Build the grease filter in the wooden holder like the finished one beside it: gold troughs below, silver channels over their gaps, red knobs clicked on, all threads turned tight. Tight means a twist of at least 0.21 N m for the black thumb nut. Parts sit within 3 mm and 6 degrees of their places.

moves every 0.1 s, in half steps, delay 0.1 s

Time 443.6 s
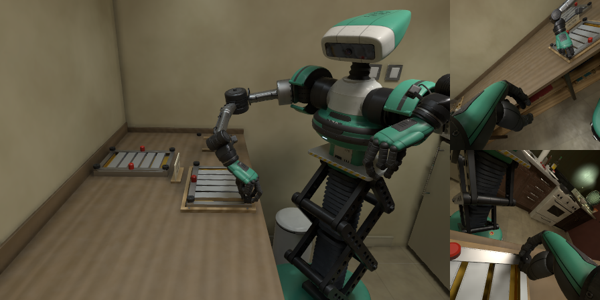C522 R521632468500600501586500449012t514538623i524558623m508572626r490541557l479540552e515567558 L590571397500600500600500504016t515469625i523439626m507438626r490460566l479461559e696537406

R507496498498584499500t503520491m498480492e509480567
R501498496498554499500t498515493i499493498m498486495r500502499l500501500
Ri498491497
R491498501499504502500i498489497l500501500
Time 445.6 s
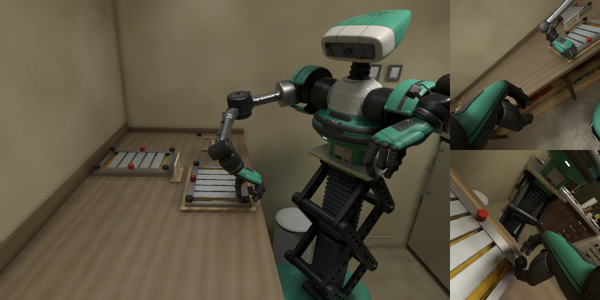C522 R522632465500600499588500547035t515521625i523571626m507572625r490540566l479539559e517566529 L590571397500600500600500504016t515469625i523439626m507438626r490460566l479461559e696537406

R502500501501388503500e520484437
R500500500501388503500
R499500502501396503500
R497500503501432503500t500499500
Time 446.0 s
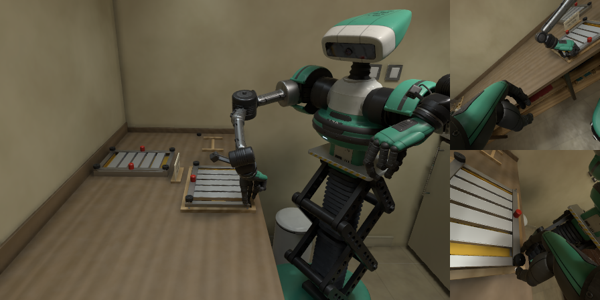C522 R523632464501600499530500595034t515523624i522573626m507572625r490540566l479539559e520563519 L590571397500600500600500504016t515469625i523438626m507438626r490460566l479461559e696537406

hold
Ri502498499
R486500504501500504500
Ri503498499
